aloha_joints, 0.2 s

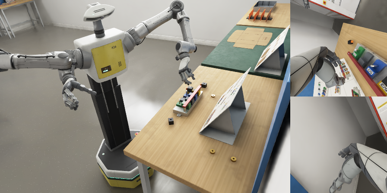R joints -53 114 68 144 -152 70 -12, 529 -323 427, 85 42 -31, 48 -86 17, 104, tips 9 -10 133, 25 112 135, 7 113 135, -11 113 131. L joints -66 113 36 121 -59 2 98, 492 366 192, 59 20 -78, -32 95 0, 45, tips 14 -20 134, 25 -82 136, 6 -82 135, -11 -44 71. Torso joints 801. Base. Camera 1334 -507 935, -70 43 -57, 58 81 -11
[-1.155, 1.978, 0.632, 2.109, -1.037, 0.035, 1.708, 0.44, 0.014, -0.020, 0.134, 0.025, -0.082, 0.136, 0.006, -0.082, 0.135, -0.011, -0.044, 0.071, -0.924, 1.995, 1.191, 2.510, -2.648, 1.222, -0.202, 1.00, 0.009, -0.010, 0.133, 0.025, 0.112, 0.135, 0.007, 0.113, 0.135, -0.011, 0.113, 0.131, 0.801, 0.000, 0.000, 0.000]

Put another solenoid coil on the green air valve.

[-1.180, 1.950, 0.639, 2.116, -0.947, 0.037, 1.590, 0.44, 0.014, -0.020, 0.134, 0.025, -0.082, 0.136, 0.006, -0.082, 0.135, -0.011, -0.044, 0.071, -0.923, 1.994, 1.193, 2.512, -2.646, 1.225, -0.202, 1.00, 0.009, -0.010, 0.133, 0.025, 0.112, 0.135, 0.007, 0.113, 0.135, -0.011, 0.113, 0.131, 0.801, 0.000, 0.000, 0.000]
